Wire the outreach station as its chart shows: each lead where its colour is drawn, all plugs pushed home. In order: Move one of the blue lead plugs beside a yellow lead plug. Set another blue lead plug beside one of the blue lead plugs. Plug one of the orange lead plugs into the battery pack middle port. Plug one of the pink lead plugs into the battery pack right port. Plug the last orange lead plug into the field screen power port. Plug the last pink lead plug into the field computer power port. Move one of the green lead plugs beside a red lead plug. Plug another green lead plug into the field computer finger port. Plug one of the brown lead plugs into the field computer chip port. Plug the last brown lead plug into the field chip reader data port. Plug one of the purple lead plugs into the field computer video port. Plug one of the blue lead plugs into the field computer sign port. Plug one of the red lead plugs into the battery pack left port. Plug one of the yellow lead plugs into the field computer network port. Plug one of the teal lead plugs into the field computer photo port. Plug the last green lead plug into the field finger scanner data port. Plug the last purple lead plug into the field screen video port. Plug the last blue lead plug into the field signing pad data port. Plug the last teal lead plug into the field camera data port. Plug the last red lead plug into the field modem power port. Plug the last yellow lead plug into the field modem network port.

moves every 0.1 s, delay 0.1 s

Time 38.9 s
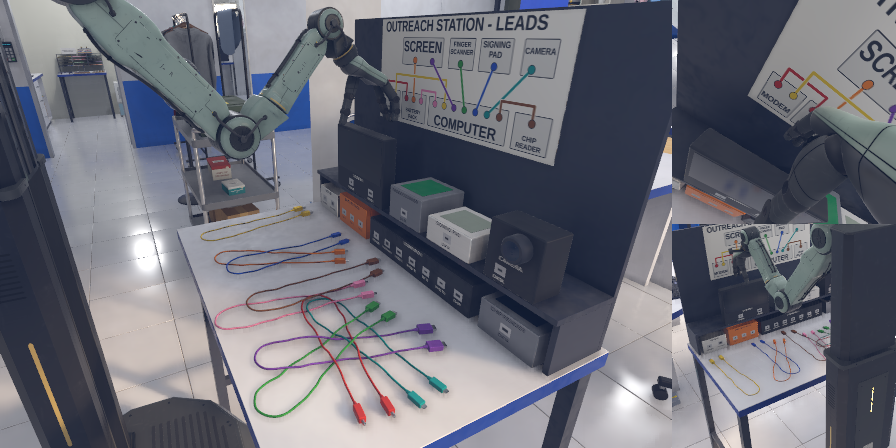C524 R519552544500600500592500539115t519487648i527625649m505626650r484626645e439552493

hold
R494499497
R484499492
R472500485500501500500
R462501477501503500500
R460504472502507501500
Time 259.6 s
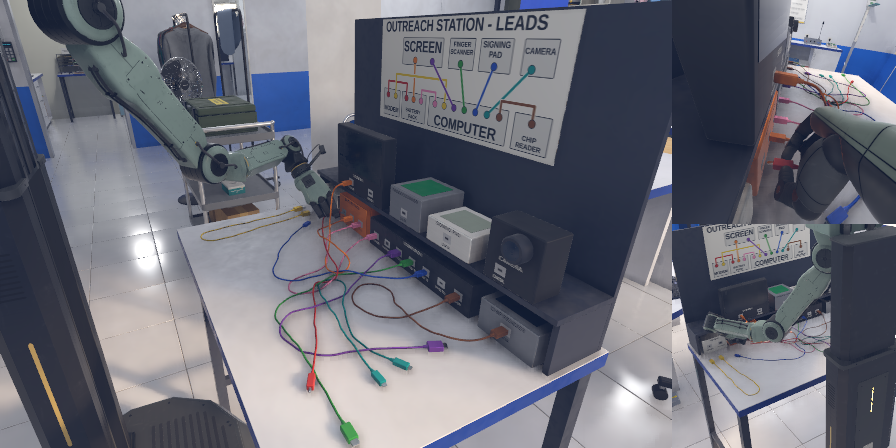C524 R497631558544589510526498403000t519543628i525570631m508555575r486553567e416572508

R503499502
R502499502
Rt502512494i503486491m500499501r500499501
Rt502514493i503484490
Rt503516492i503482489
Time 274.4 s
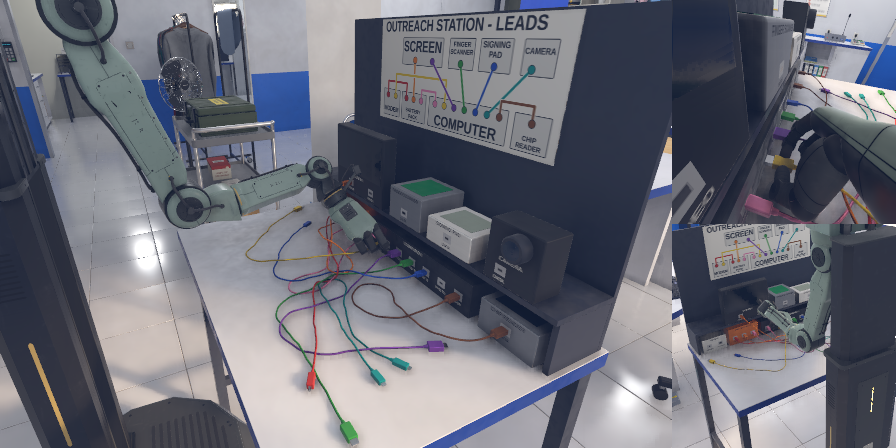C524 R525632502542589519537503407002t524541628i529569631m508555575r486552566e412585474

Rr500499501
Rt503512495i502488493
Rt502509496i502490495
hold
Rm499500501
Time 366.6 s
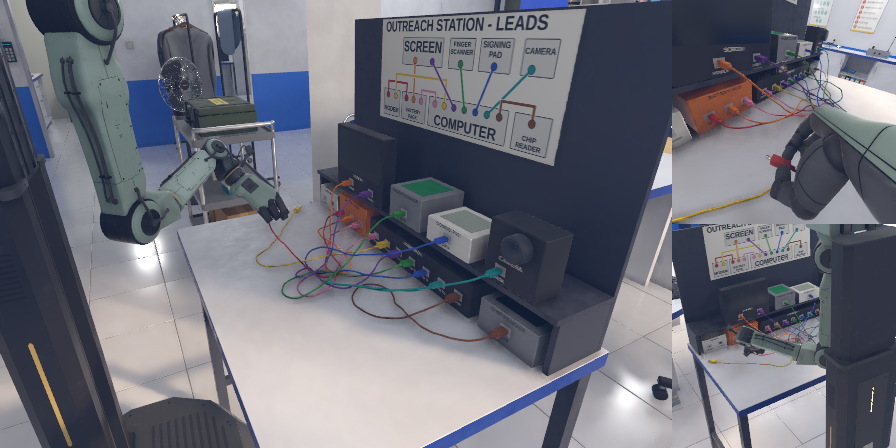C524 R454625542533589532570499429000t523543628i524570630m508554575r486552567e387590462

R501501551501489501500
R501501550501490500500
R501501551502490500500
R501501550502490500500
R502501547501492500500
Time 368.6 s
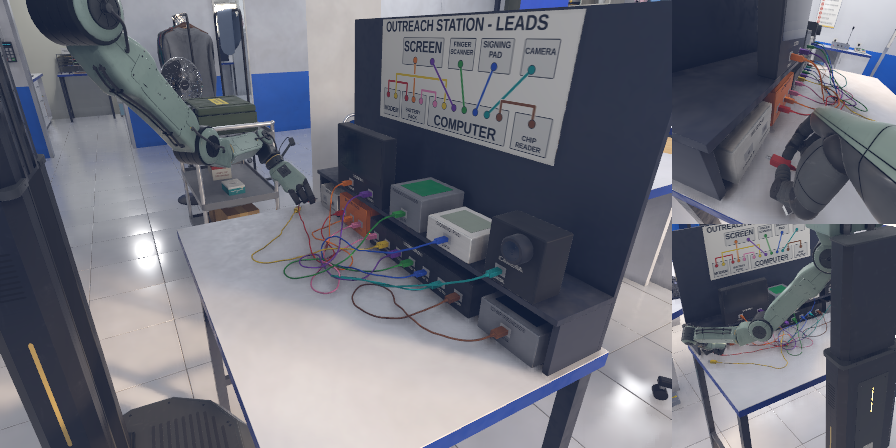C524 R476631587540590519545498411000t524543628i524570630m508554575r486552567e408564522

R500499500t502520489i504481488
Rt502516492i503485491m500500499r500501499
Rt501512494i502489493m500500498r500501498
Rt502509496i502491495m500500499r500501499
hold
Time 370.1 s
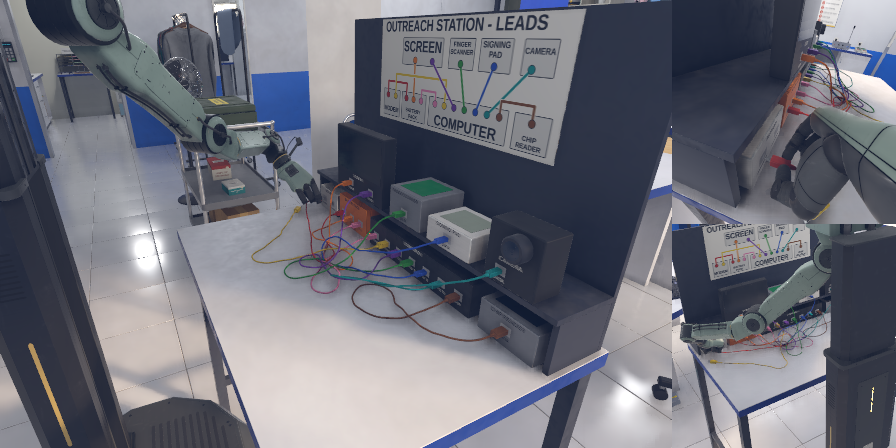C524 R480632589540590519545499411000t523543628i524570630m508554576r486552567e411558527

R502500501
R502499501
R503499502
R503499502
R502499501
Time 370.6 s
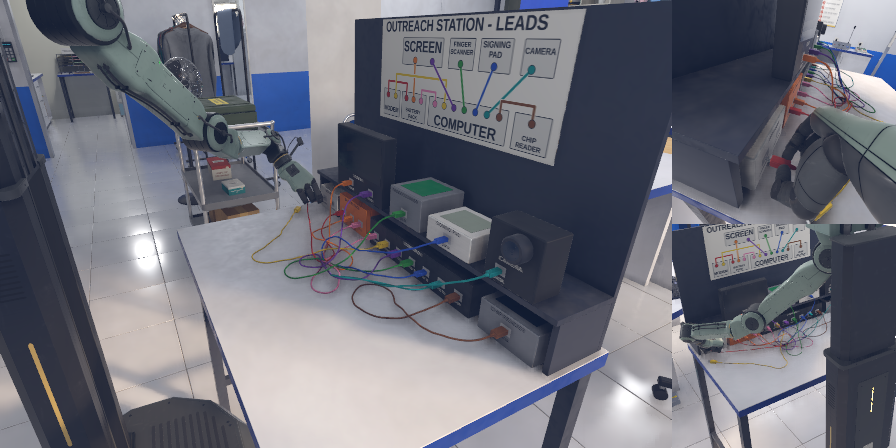C524 R481632590540590519545499411000t523543628i524570630m508554576r486552567e412557529

Rt502511494i502489493
Rt503514493i503487492
Rt503516491i503485490
Rt504518490i504482489
R501499502t504521488i505480487
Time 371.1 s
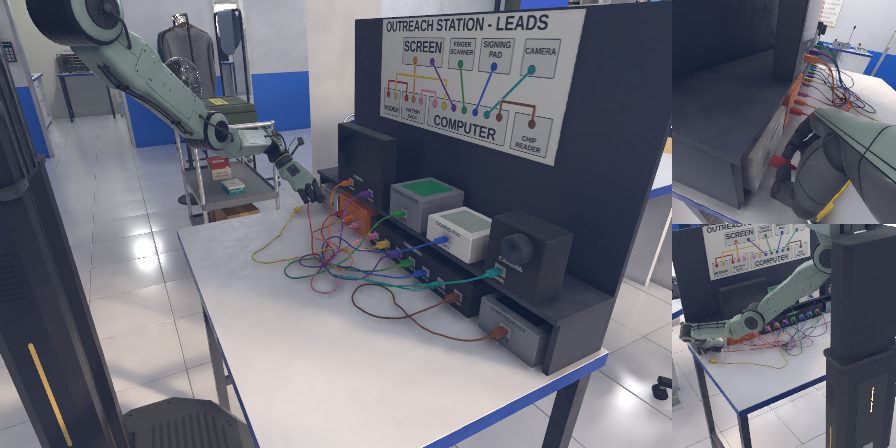C524 R482632590540590519545499411000t523543628i524570630m508554576r486552567e412556529

R502499503
R503498503t504523487i505478486
R504497504
R505498504
R505498504
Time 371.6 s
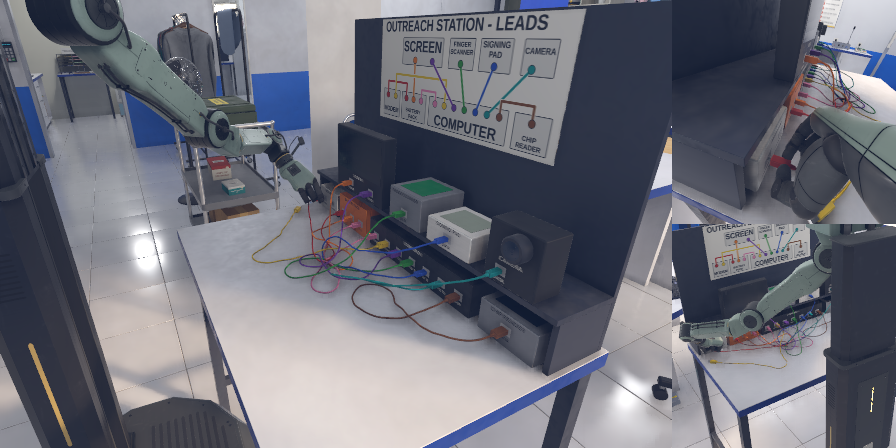C524 R482631591540590518544499410000t523543628i524570631m508554576r486552567e413555530

R505498504
R506499504
R506499504
R506500504
R505500504
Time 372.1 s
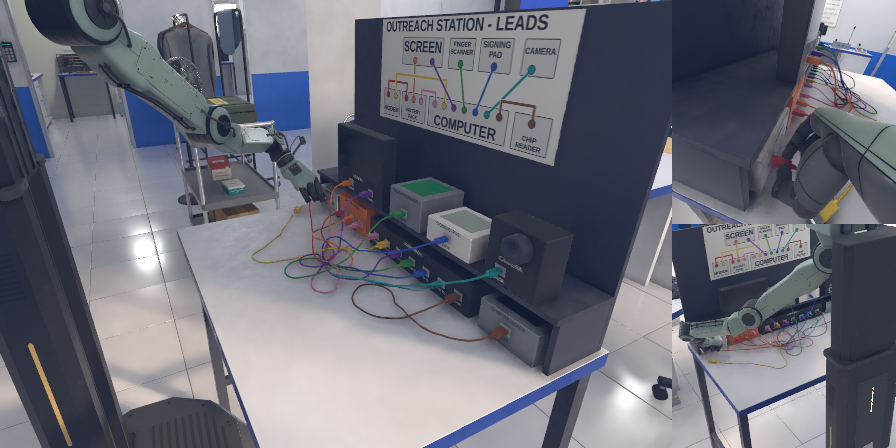C524 R483631591540590518544499410000t522544628i524570631m508554576r486552567e414553531

R505499504
hold
R502499503
R500499501
R500499501
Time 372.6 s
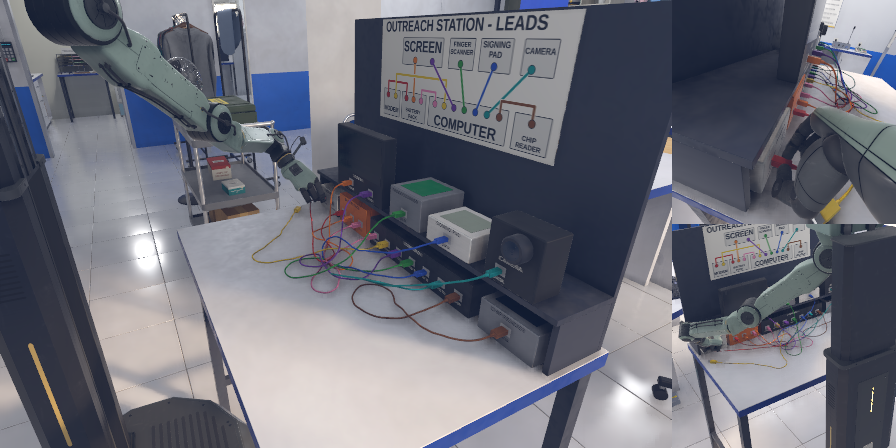C524 R483632591540590518544499410000t522544628i524570631m508554576r486552567e414552532

R500499501
hold
R500499501499500500500
hold
hold
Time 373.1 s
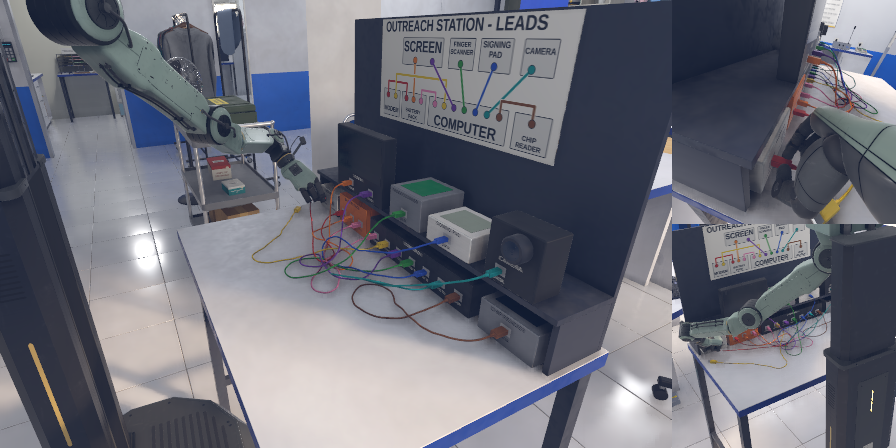C524 R483631591540590518544498410000t523544628i524571631m508554576r486552567e414553532

Rt504516491i504482489
Rt501506498i501493497
Rt500499500i500500501
Ri500501500
Rt500499500
Rt500499500i500501499
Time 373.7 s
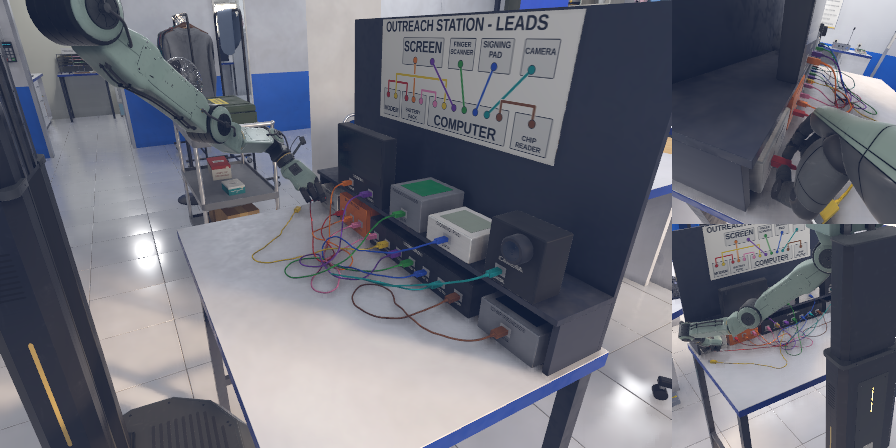C524 R483631591540590518544498410002t522543628i524572632m508554576r486552567e414553532

Rt500497499i500502499
Rt500497500i500502499
Ri500502499
hold
hold
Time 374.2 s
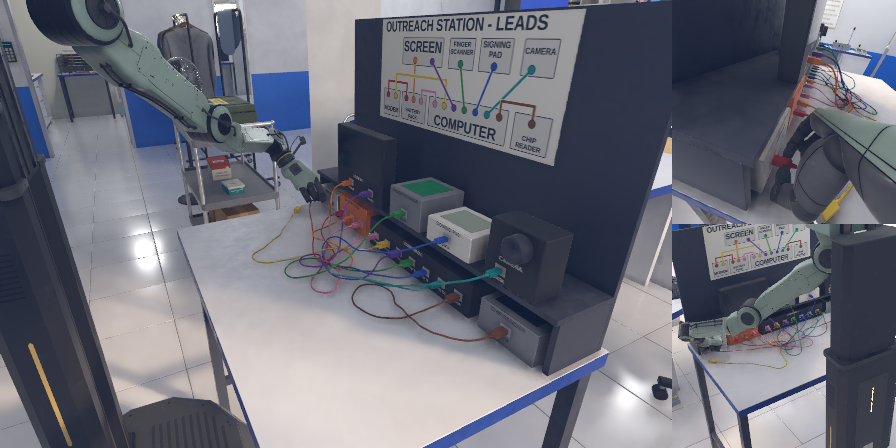C524 R483631592540590518545498410006t522540628i524575630m508554576r486552567e414552532

Ri500499501
R500499499t500499500m500499506r500498505
R497492498500499500500i500499500m500498509r500497508
R493485497
R490486496500496500500m500499505r500499505
R489491495500492500500m500500504r500500504
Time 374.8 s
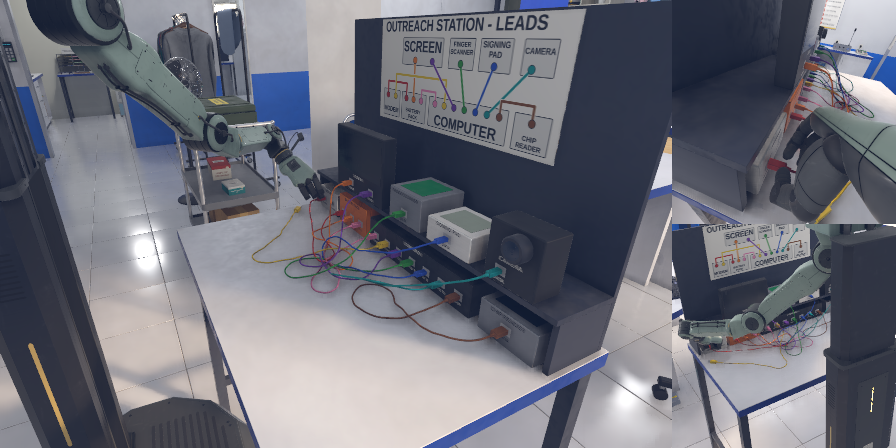C524 R481627591539590519546498411006t522539628i524575630m508552584r486549574e412557528

R487496494501488499500r500500504
R486498494501485499500m500500503
R485499492500484500500m500500502r500500502
R484499492500483500500m500500502
R484501492501483499500
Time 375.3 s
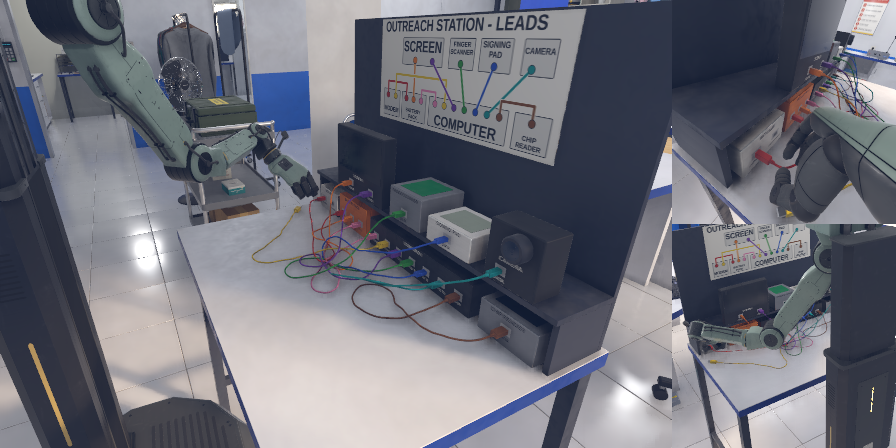C524 R473625588533590529567499426006t522539628i524575630m508552589r486548579e404573512

R486504491501483499500
R487507490501483500500
R488509490501483500500
R489509490501483500500
R490508490501483500500
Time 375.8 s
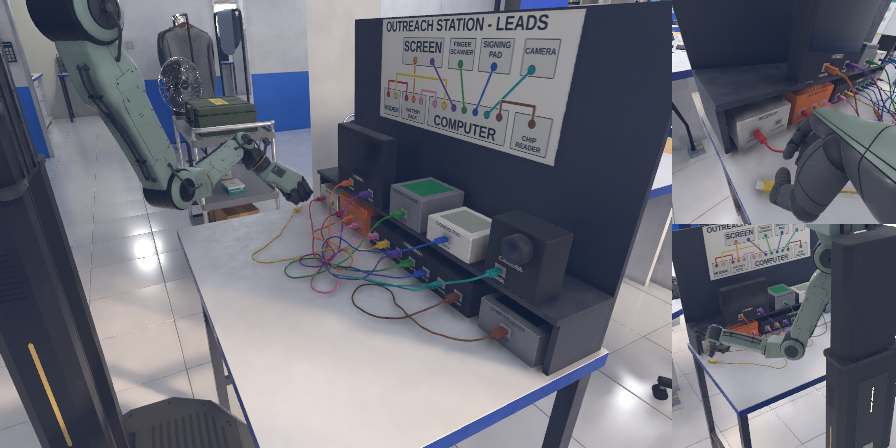C524 R465628583522589539588499452006t522539628i524575630m508552589r486549580e397583492

R491507491501486500500
R494505494501490500500
R497503497500495500500
hold
hold
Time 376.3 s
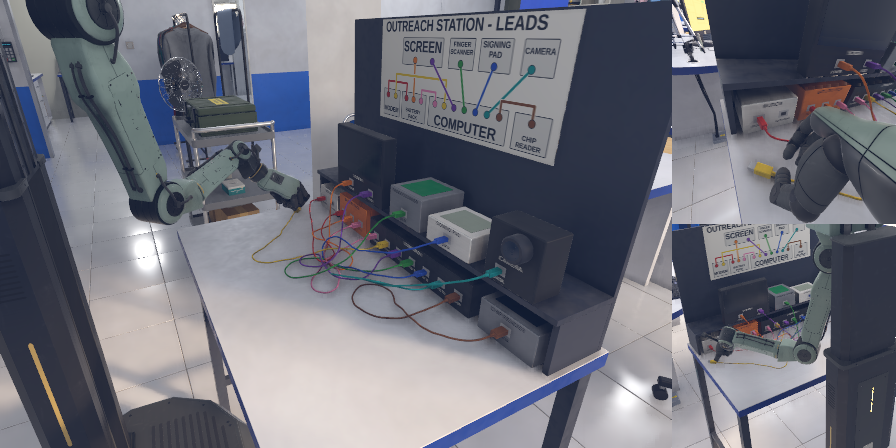C524 R461631580514589543595500470006t522539628i524575630m508552589r486549580e394587480

hold
R502504506500499500500t500497500i500503500
R504509513500497500500
R505515515500497500500
R504519513500498500500
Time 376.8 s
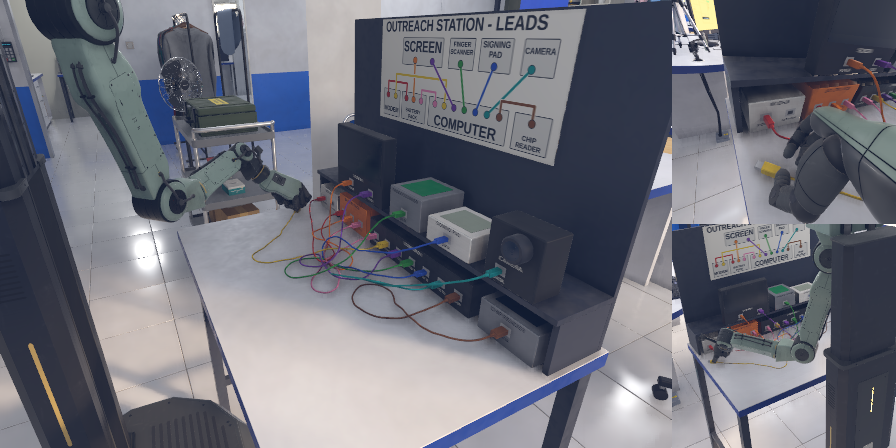C524 R462633583513589543596500472009t522537628i524577630m508552590r486549580e395587482

R502517508
R500514503
R500508501
Ri499499500
Rt500499501
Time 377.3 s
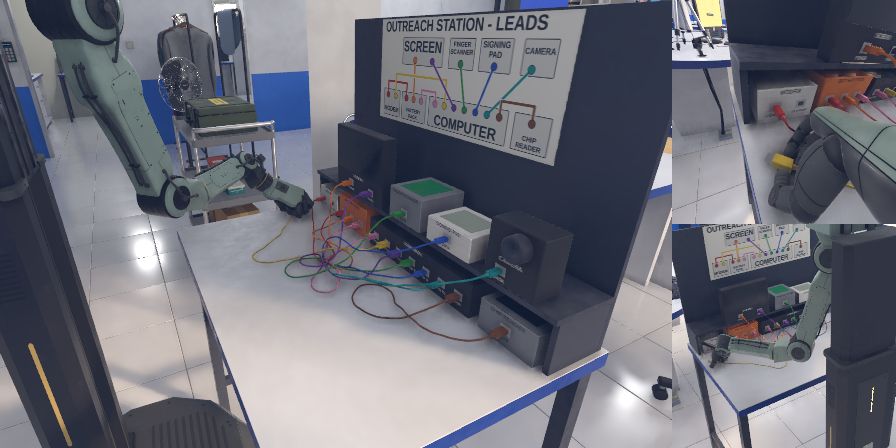C524 R463640587512589544596500474010t522536628i523577630m508552590r486549580e396586486

hold
Rt500501501i500498500
Rt500504501i501495500
R500501500
Ri501495500
Rt499502500i500495500
Rt499497500i499500500
R500500499t500506497i501492496m500500498r500500499
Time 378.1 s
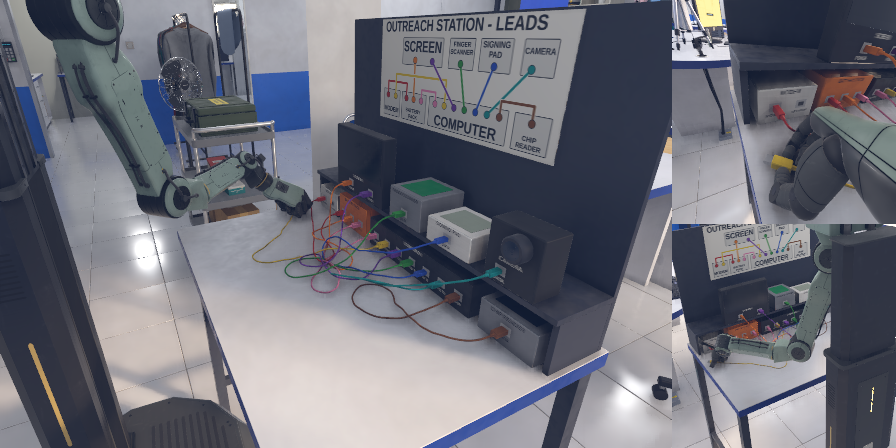C524 R463640587512589544596500474004t523539629i524572631m508552590r486549580e396586486

R500494498t501516492i503483491m500499496r500500496
R499487497500502500500t502520490i504481489
R498485496500505500500t502516493i503485492m500500496r500500496
R498487494500509500500t501512495i502488494m500500496r500500497
R500487492500513500500m500500496r500500497
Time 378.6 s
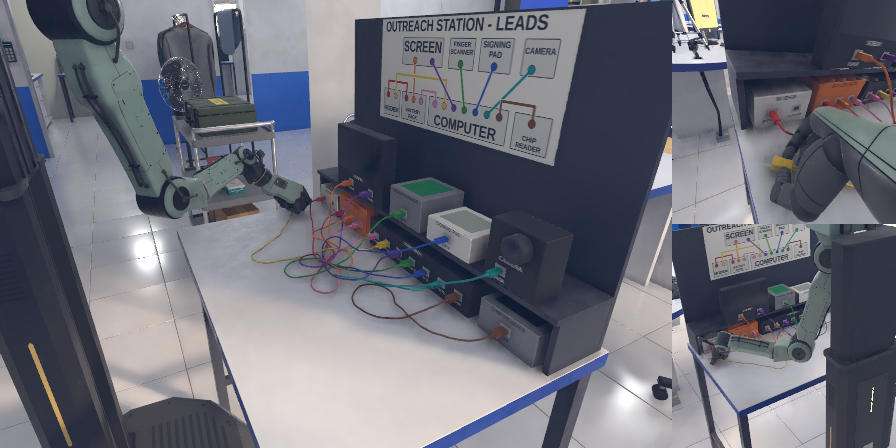C524 R463636586514589543595500470002t522540628i524570631m508552585r486549575e395586485

R503485492500516500500t502514493i503486492m500500496r500501497
R506485492500517500500t502516492i503484491m500500496r500501497
R509487491500517500500t503519490i504482489m500500496r500501497
R512490492499517501500t503520489i502480487m500501497r500501497
R513494492499517501500t503523487i500479485m500501498r500501497
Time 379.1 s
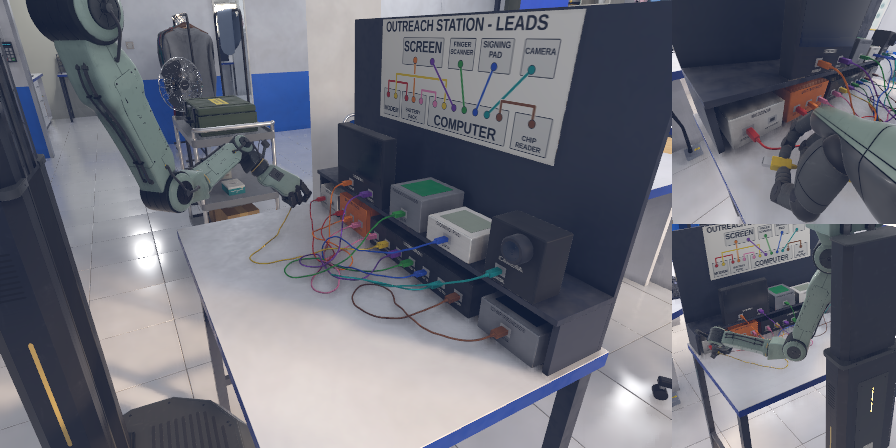C524 R466628581526589538583500444001t522540628i529569631m508552579r486550571e396584491

R514498494500517501500m500502498r500501498
R515501494500517501500t504521489i504480487r500501499
R516502494500517501500t504522488i504479486
R516503494500516501500i504478485
R515503495500515501500t504521489i504480487
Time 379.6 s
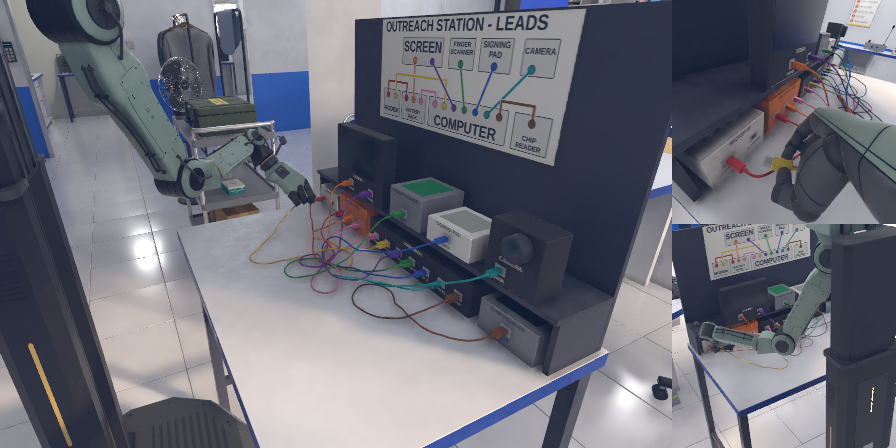C524 R474627576535589529560502420002t521540628i524569631m508554576r486551568e402579502

R514504495500513501500t505518490i504482488r500501499
R513508497500508501500t504515493i503485491m500501499
R512511498500504501500t503511495i502489493
R508507498i500488493
Rt502514493i497487492m500499500
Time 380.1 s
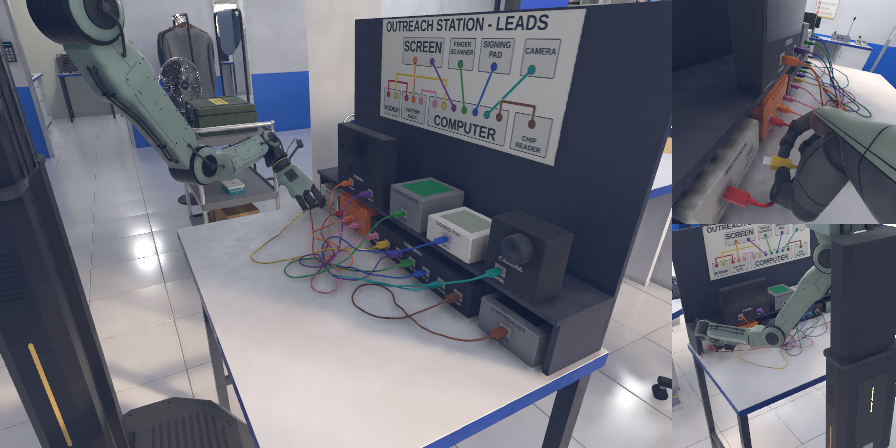C524 R482631574539590521543503410003t523540629i531569631m508555575r486552567e408573510

Ri500487492
R499500500t502510495i500490494
hold
hold
R506500503499504500500
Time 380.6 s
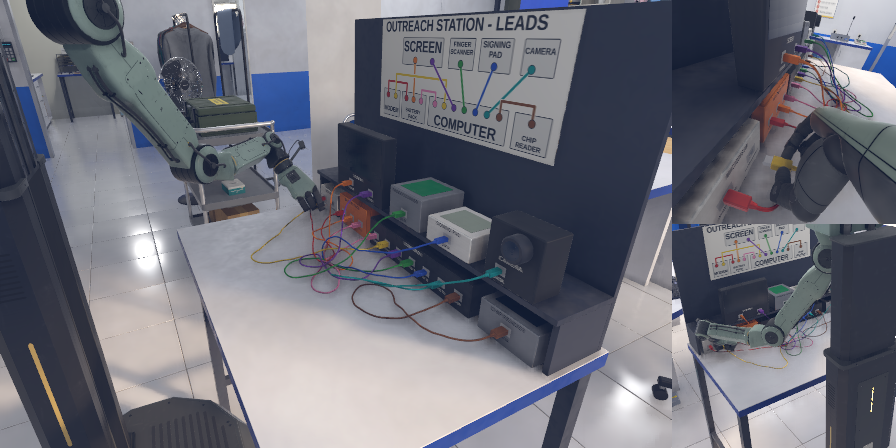C524 R483632574539590521543503410003t523540628i525569631m508554575r486552567e409573510

R511500505499507500500
R510500506500505500500t502512495i501488494m500500501r500500501
R507500504t502511495i501489494
R504499501i502490494
hold
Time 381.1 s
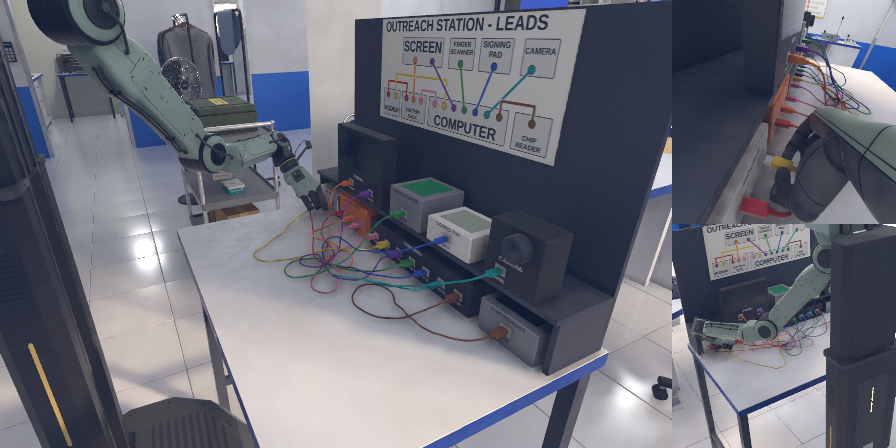C524 R487632576540590518536502407003t523540629i524569631m508554576r486552567e413568516

hold
hold
hold
R501500501
R502500501
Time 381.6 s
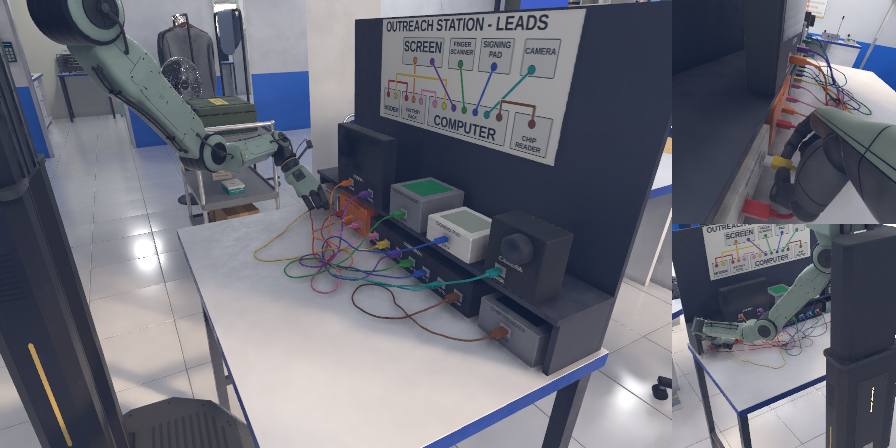C524 R487632576540590518537502407003t523540628i525569631m508554576r486552568e413567516

R503499502
hold
R502500501
hold
Rt501512495i501488494
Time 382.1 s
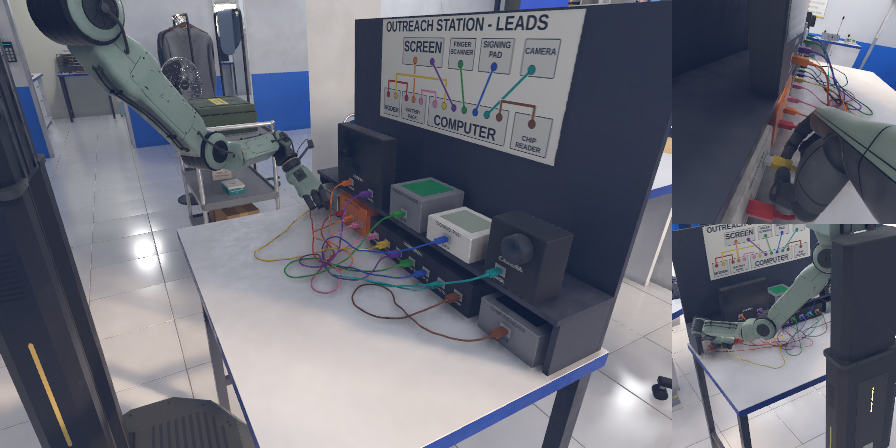C524 R488632576540590518536502407003t523540628i525570631m508554576r486552568e414566517

Rt502514493i502486492
Rt502514494r500500499
Rt502513494i502487493m500500499
R502499502t502515493i501485491
Rt502517491i502483489
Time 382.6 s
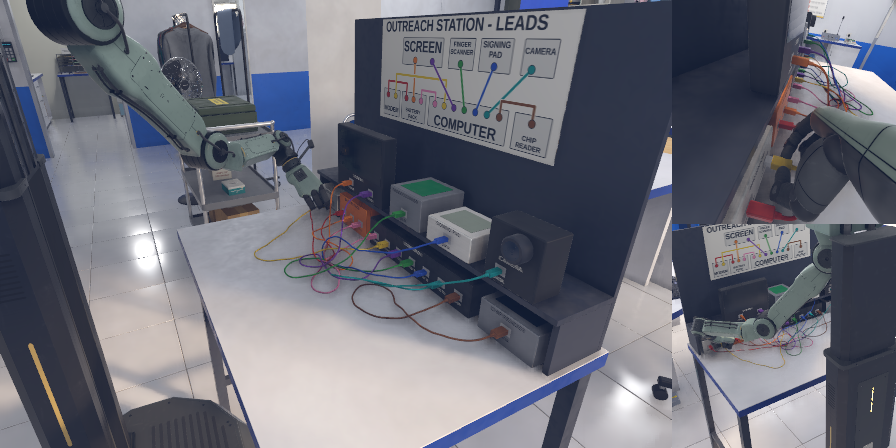C524 R488632576540590518536503407003t523540628i526570631m508554576r486552567e414566517

R503500502t503515493i503485491
R504500503t504517491i504483489
R505499504t504520490i504481488m500500501
R505499504t504522488i505479486r500500501
R506499505t504523487i505478485
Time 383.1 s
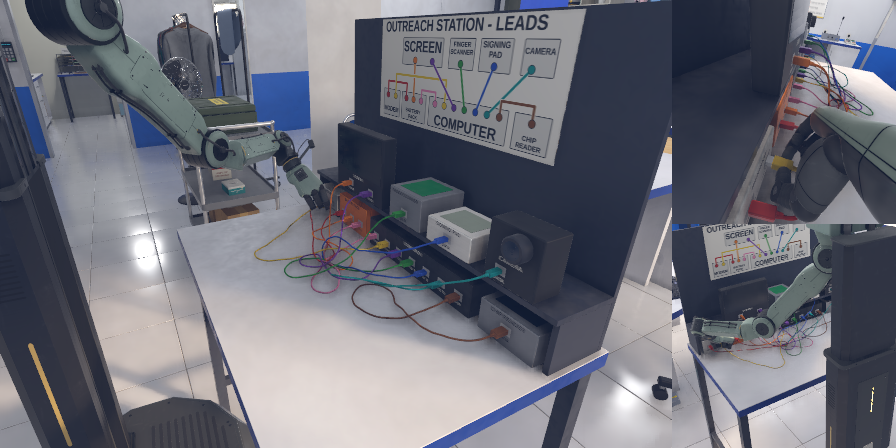C524 R489632577540590518536502407003t522540628i524570631m508554575r486552567e414565518

R506500505
hold
hold
R503499503
hold
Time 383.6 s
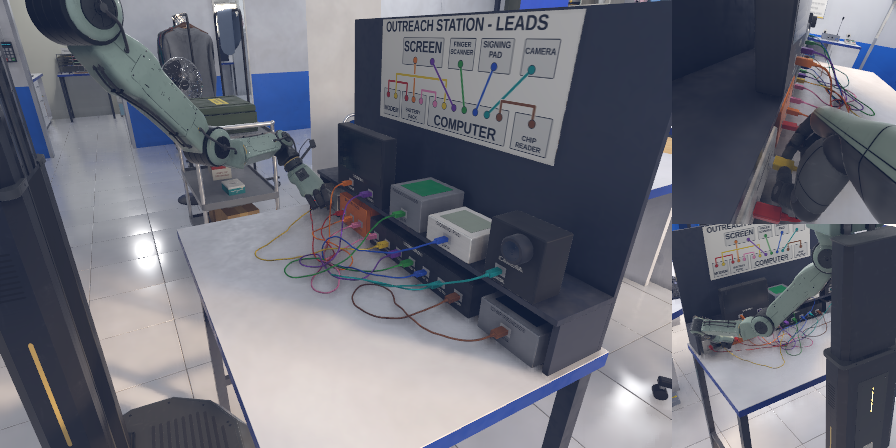C524 R490632577540590518536502407002t521541628i524570631m508554576r486552568e415564519

hold
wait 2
R504499503
R505499504
R506498504
R507498505
